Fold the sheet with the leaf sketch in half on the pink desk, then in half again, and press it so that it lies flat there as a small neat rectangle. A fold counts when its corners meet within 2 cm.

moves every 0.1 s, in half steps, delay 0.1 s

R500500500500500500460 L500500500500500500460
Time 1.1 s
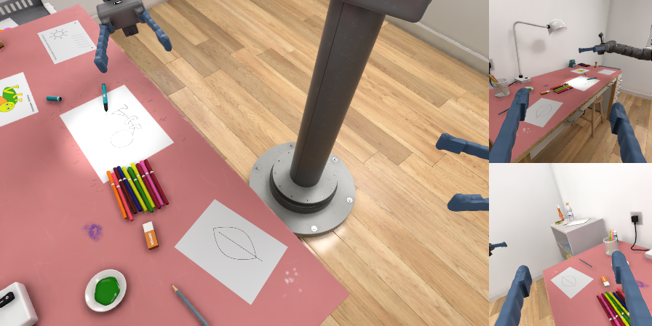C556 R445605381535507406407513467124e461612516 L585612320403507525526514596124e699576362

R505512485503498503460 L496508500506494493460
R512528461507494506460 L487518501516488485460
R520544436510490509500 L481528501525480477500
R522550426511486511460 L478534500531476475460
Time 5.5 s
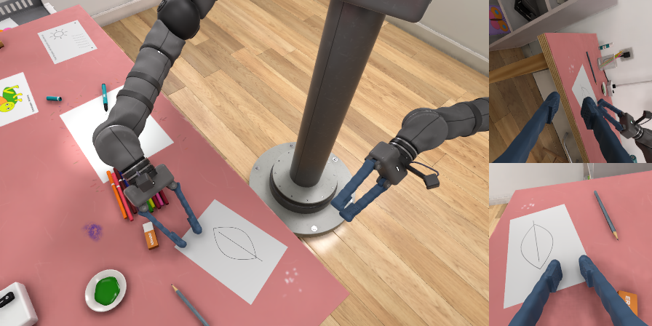C556 R471672311556561444429500429028e462608423 L554661322430538440446417511035e680624385

R520508522501508502500 L470542501505480543500
R541508544501514502500e481556596 L470540501505484543500
R560508562502520499500 L472538500503488544500
R567506570502522499500 L473538496503492546500
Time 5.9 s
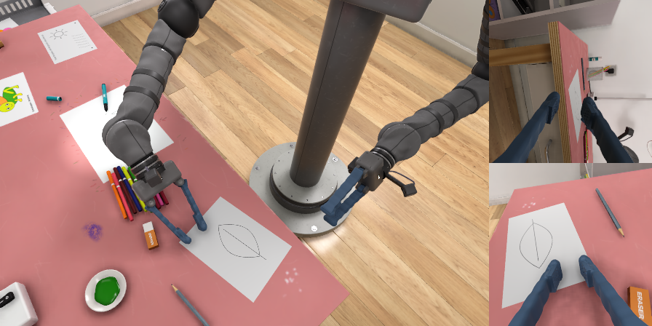C556 R475672315553562441426499433028e461612429 L549668322429522433469405503035e664638410

R570506571501522497500 L473536492503496546500
R569506569499522498500 L474532489503500546500
R551506553499516498500 L481520490503500533500
R532506530 L489508494501500519500
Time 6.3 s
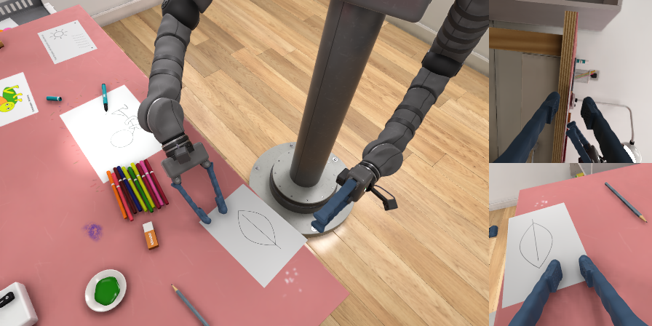C556 R486672326544562435418499443028e458621449 L544675321427504431495400500035e640644429

hold
hold
hold
L486498486
L471500471
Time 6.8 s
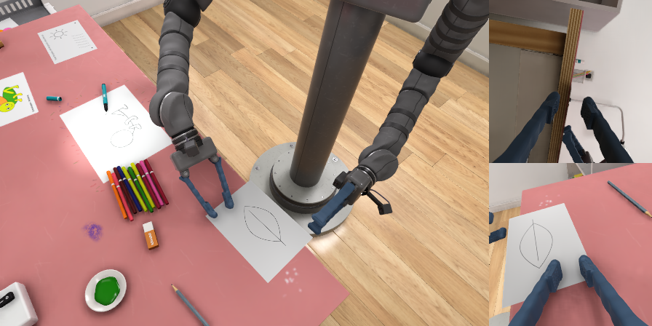C556 R488672328543561434416499445028e459623454 L543675320427500431500400500035e634645430

L459498458
L459500456
L470500469
hold
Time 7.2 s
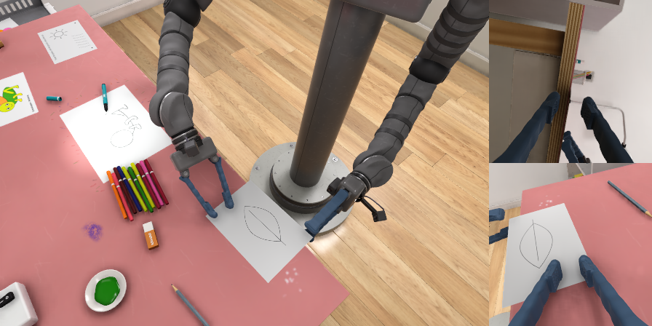C556 R488672328543561434416500445028e459623454 L538675315427500431500400500035e630647424

hold
L500500500500500500465
hold
hold
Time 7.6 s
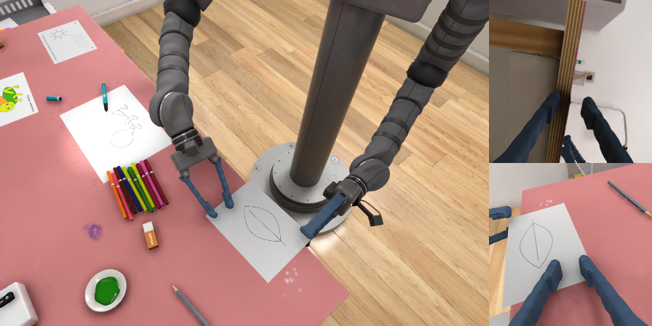C556 R488672328543561434416500445028e459623454 L536675313427500431500400500035e628647422

hold
hold
hold
hold
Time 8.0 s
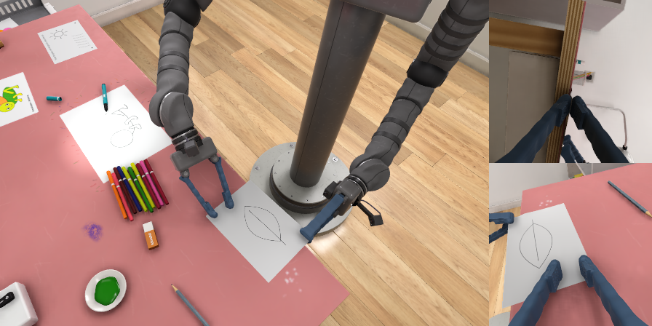C556 R488672328543561434416500445028e459623454 L536675313427500431500400500000e628647422

hold
hold
hold
hold
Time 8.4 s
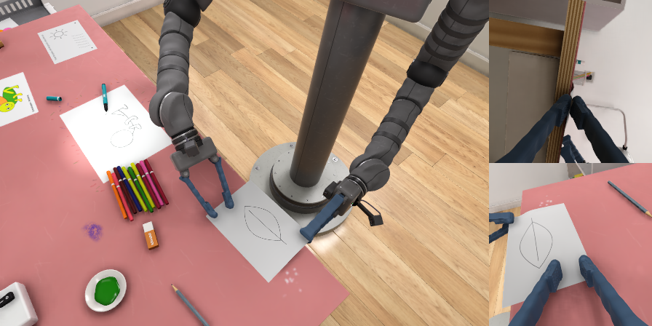C556 R488672328543561434416500445028e459623454 L536675313427500431500400500000e628647422

hold
hold
L500490500489500489500
L502478499478500479500
